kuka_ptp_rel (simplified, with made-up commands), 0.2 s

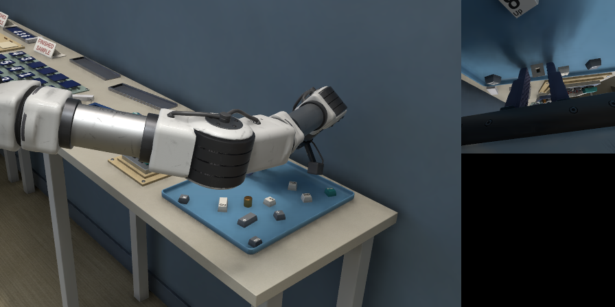R joints 35 80 -94 68 -57 82 88, 793 118 23, -32 56 -76, -87 -50 0, 26. Torso joints 626. Base. Camera 225 -798 593, 43 78 -45, 88 -47 3

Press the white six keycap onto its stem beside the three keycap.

PTP_REL {A1 0.35, A2 0.99, A3 -0.48, A4 1.80, A5 -1.14, A6 -1.08, A7 1.23}
GRIP(32.1)
